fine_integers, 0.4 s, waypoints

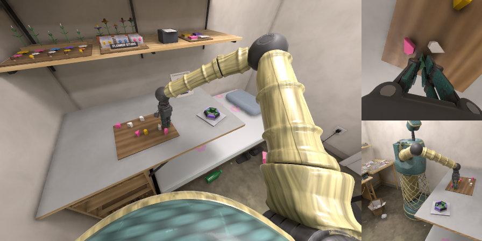R 728 -21 56, 0 0 -100, 90 44 1, 12. Base. Head -10 44. Camera 131 -15 653, 71 -13 -70, -18 -98 0
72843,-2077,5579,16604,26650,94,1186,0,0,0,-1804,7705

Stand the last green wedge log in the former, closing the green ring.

72867,-2034,10040,16588,26637,117,816,2,2,1,-1804,7705
